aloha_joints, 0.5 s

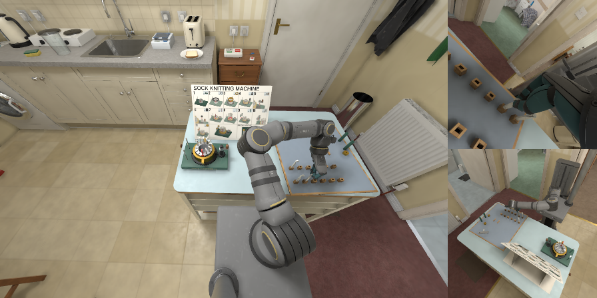R joints -24 73 -81 100 38 89 107, 318 -230 91, 0 0 -100, -100 -7 0, 0, tips 13 33 104, 14 44 105, 5 36 61. Torso joints 535. Base. Camera 13 160 698, 58 1 -81, 2 -100 0
[-0.424, 1.268, -1.419, 1.748, 0.668, 1.553, 1.868, 0.00, 0.013, 0.033, 0.104, 0.014, 0.044, 0.105, 0.005, 0.036, 0.061, 0.535, 0.000, 0.000, 0.000]

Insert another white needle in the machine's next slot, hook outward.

[-0.496, 1.168, -1.538, 1.732, 0.551, 1.639, 1.813, 0.00, 0.014, 0.036, 0.103, 0.015, 0.040, 0.104, 0.005, 0.036, 0.057, 0.535, 0.000, 0.000, 0.000]
